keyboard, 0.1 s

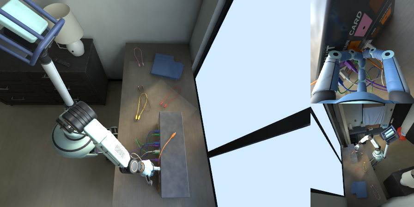R 47 1043 53, 56 83 -2, -83 56 1, 0, tips 0 -6 130, 8 3 135, -8 3 135. Base. Camera 1208, 4 89 45, 100 -5 0

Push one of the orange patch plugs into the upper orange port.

> z10
